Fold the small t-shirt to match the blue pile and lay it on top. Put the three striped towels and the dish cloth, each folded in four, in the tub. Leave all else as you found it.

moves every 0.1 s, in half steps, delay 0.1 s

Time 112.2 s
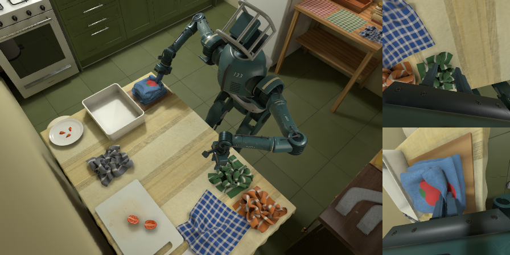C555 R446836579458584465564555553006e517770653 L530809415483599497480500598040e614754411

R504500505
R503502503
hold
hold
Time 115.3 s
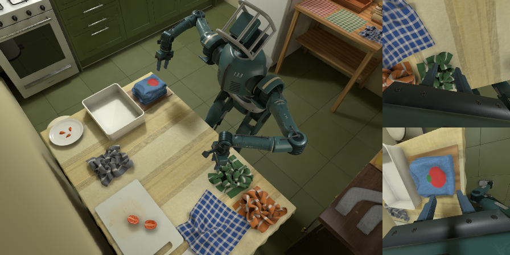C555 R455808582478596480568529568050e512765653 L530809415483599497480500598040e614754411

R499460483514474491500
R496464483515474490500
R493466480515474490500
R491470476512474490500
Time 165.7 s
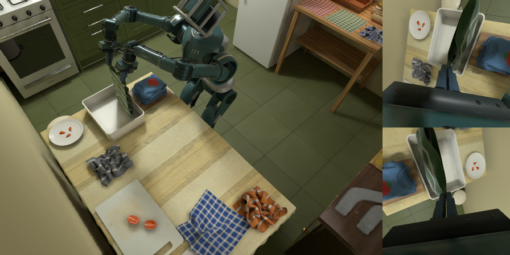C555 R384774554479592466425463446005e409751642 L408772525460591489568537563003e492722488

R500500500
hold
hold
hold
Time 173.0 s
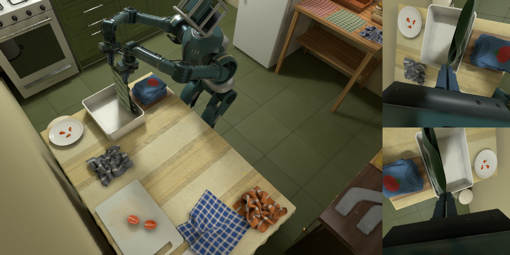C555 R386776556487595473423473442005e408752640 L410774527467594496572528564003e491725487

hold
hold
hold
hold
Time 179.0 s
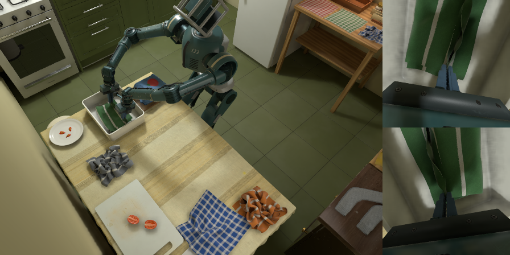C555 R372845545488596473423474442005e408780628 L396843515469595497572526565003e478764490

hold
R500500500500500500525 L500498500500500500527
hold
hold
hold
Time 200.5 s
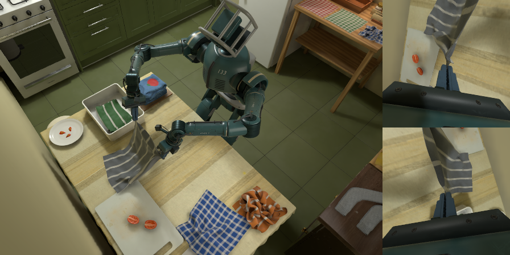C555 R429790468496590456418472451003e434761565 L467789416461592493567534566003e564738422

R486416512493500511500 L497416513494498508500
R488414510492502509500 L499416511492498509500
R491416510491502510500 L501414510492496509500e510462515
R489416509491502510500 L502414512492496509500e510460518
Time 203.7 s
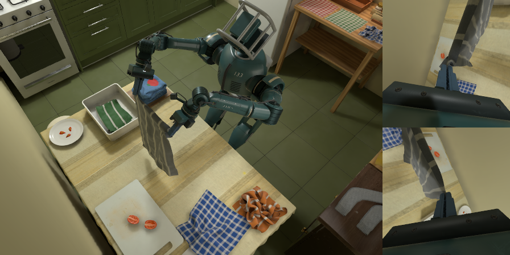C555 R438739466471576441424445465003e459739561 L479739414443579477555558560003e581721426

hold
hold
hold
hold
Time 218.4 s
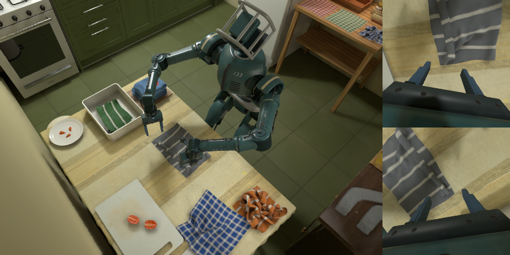C555 R451827472507595470405496469078e457777564 L497827425485598509594511532077e578754415

R517498502506534498500 L510500518493536498500
R518500503506532498500 L507502518493536498500
R518500503507534496500 L507502518493536498500
R520500502507534496500 L506502516493536498500
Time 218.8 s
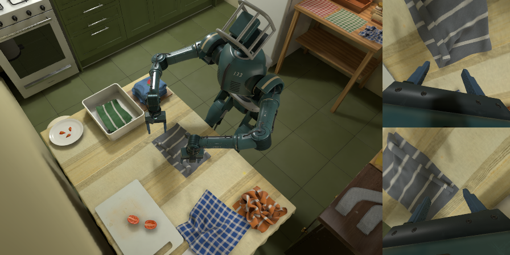C555 R455827473501596473400499493078e457777563 L499827429488599507599511506077e577753415

R518500500509534498500 L504502517493536498500
R518502500507532499500 L503502519493536498500
R523504499506534498500e503494485 L501504523493536498500e485492507
R526508497507534496500 L498506525493536498500
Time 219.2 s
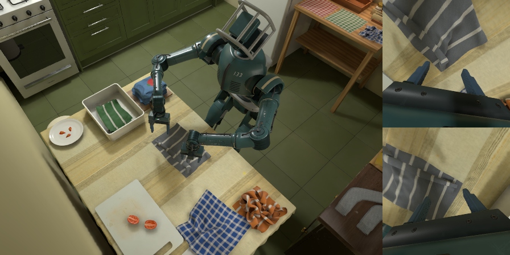C555 R459827473497598478402501518078e457776560 L500827432491600504597509478077e576753416

R526512494507534496500 L496508527493534498500
R526516494506532498500 L496512527493534498500
R528520493506532498500 L495516528493536498500
R525524492506534498500 L493518526493536498500
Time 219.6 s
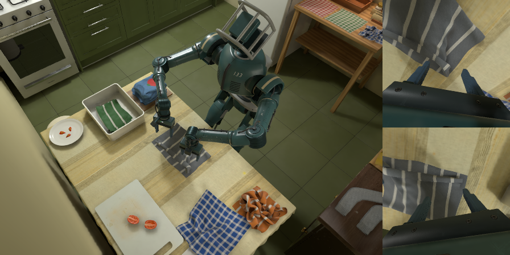C555 R464829472494599484409501542078e458777556 L499830438493600500588506454077e572752417

R520526493507534496500 L494522521493536498500
R516530494506532498500 L497526515493534498500
R510540497506526498500 L498536510493528498500e481510508
R506552501504520499500 L498546504496520498500e481514508
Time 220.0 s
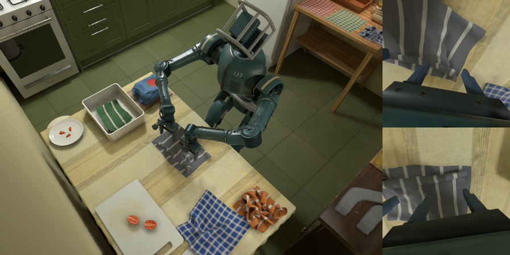C555 R468836471493599490422501562078e461780551 L498835442494600496574502432077e568754419

R501556502 L500554500499512498500
R502556499 L502554499
R499544498 L500544500
R500532500 L500532500
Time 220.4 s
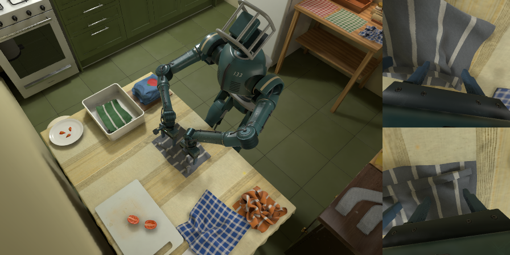C555 R469847471493599492426500567078e463785549 L498846443495600495568500427077e565759420

R498516501 L500516500
hold
hold
hold
hold
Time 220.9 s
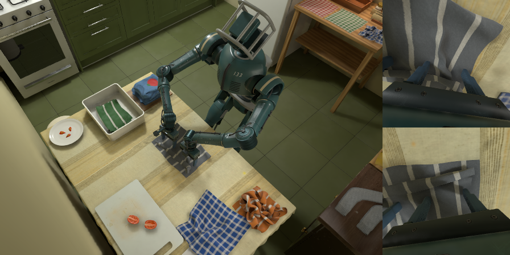C555 R469850471493599492426500567078e464787549 L498849443495600495569500427077e564761421

R495498494 L495500494
R488500489 L488500489
R482500484 L480502485
R477500482 L475502482
R476500481e506490482 L475500479
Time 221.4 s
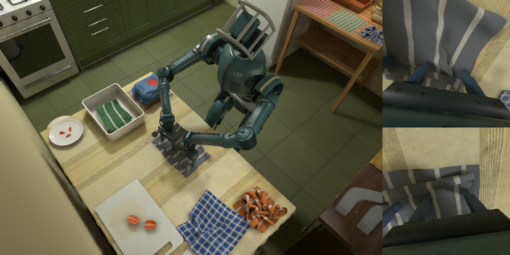C555 R466850469493599492426500567078e465787548 L496849441495600495569500427077e563762421

R476502481 L475500479
R480500483 L479500484
R483500486 L481500487
R485500489 L485500489
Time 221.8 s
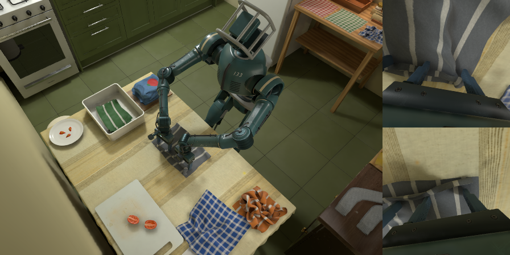C555 R462850465493599492426500567078e466786544 L491849437495600495569500427077e560764423

R491500492 L490500491
hold
R499500498
hold
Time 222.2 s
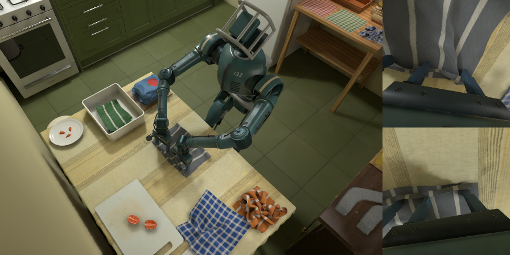C555 R460850463493599492426500567078e467785542 L488849435495600495569500427077e559765424

hold
R491496492 L490496491
R479492484 L477494482
R470492476 L468496474
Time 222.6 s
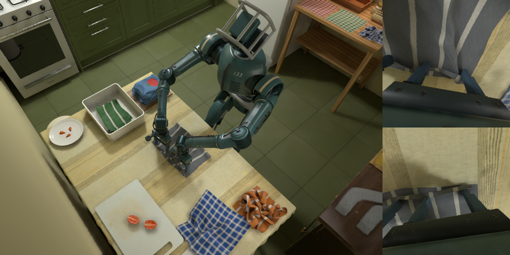C555 R459850463493599492426500567078e468785541 L487849434495600495569500427077e558765424

R463496471 L462494469e473506520
R467488470499500498500 L463486471e475498520
R472474476 L468474474
R481458487 L479460484
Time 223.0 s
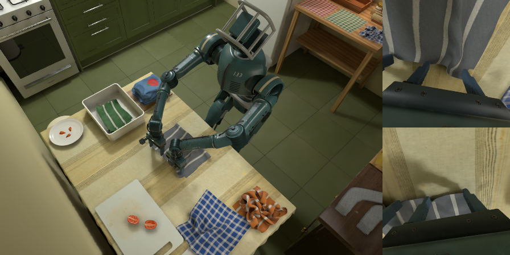C555 R451847456494599492426501567078e471783534 L479846428495600495569500427077e553766428

R492450494 L491450492
R499444498 L497444497
R501446502 L499446498
R503454503 L500454500
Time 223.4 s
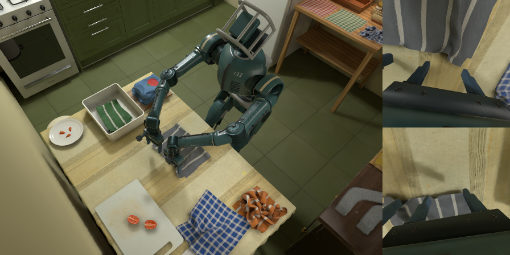C555 R449837455493599491426501567078e471778532 L477836426495600495569500427077e553762428

R503462503 L500460500
R503470503e491478502 L500470500
R503478503e493482501 L500480500
L500490500
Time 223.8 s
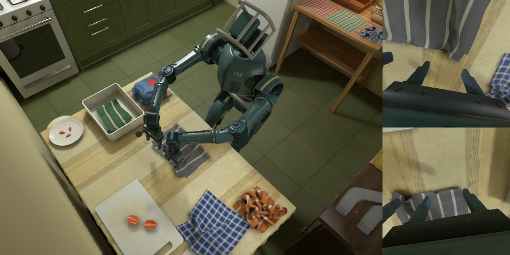C555 R450829456493599492426501567078e469774534 L477828426495600495569500427077e554758427

hold
R500500500
hold
R503500503500500500494 L498500501500500500494
R511500519 L492498506498500501500
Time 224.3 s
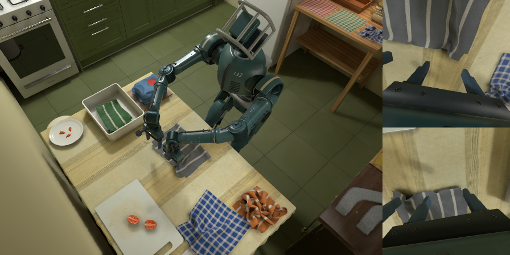C555 R450828456493599492426501567078e469773534 L477827426495600495569500427077e554757427

R521502537498502501494 L486496514e486490512
R532500557495502504494 L478494524497500503494
R539500572495502504500 L473494530494500502500
R543502576494502502494 L469496538494500502494
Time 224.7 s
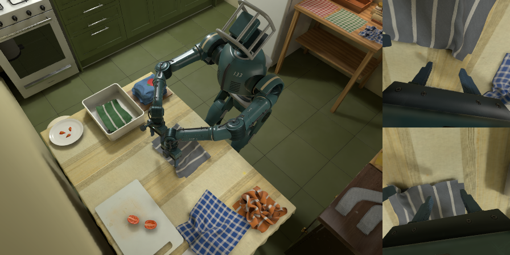C555 R455828465491599489426501568066e463775544 L474826430493600494569500427065e551756429

R546504577494504502500 L466496544494500505500
R544504575494504502494 L466498549494498505494
R544504572494502502500e483504574 L462498555493498504500
R546506571493502504494 L457502564493500504494
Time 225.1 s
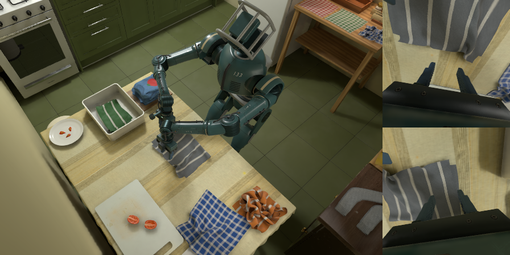C555 R465829481489598485428502569054e457778561 L467825440491599489569498428053e546756435

R545512567494502502500 L457508570493500504500e458502553
R540520558494502502500 L458518571494500505500e456506557
R534524550496502501500 L461526572494500505500
R529528541496502501500 L465534571495500504500
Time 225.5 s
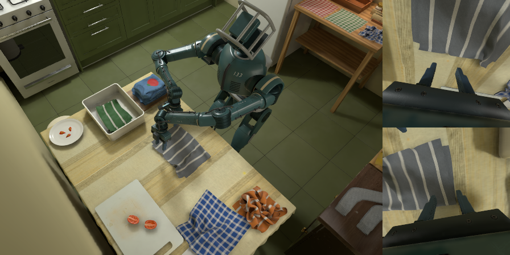C555 R473831493486597480429504570048e456780574 L459827453489598485569497428047e537756446

R525530534497502503500 L467538569495500504500
R522530526497502503497 L473536561494500502500
R517526520 L478532552494500502500
R510518512498500501500 L482524538497500503500
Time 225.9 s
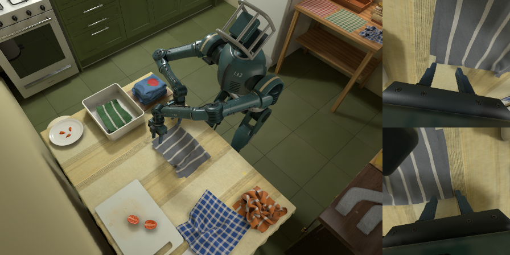C555 R479838501484596478430505571045e457783581 L452836469487597480570495428047e530763459

R506512508 L486518527
R504506505 L493508514
hold
hold
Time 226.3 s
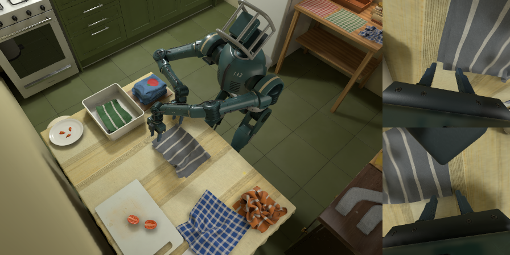C555 R481840503484596477430505571045e457785583 L450839474486597480570495429047e527767466

hold
R499508498 L498508501498500501504
R499518496 L497516505
R499524493 L494524508
R499522493 L494524508
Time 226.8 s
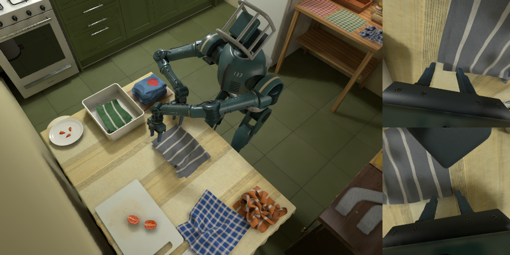C555 R480841502484596477430505571045e457786583 L450840474486597479570495429051e527768466

R499516496 L495520507
R500512497 L495514504
R500508497
hold
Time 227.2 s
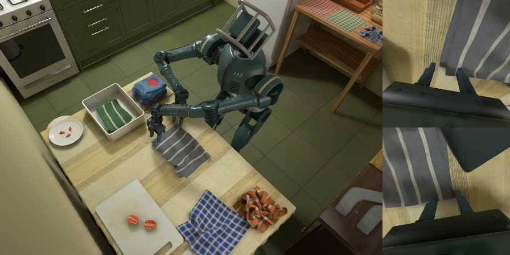C555 R480846501484596477430505571045e458788582 L448845475486597479570495429051e527772470

hold
hold
hold
R500508500 L500508500
R500516500 L500516500
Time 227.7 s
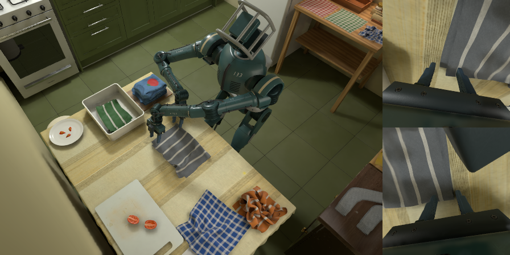C555 R480846501484596477430505571045e458788582 L448845475485597479570495429051e527772470

R500522500 L501522502
R500522500 L500520500
R500518500 L500516500
R500512500e500498500 L500512500
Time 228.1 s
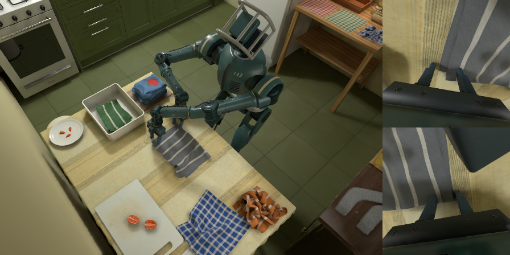C555 R480850501484596477430505571045e459790582 L448849475486597479570495429051e527775472

R500506500 L500508500
R500504500
R500504500499500498500
hold
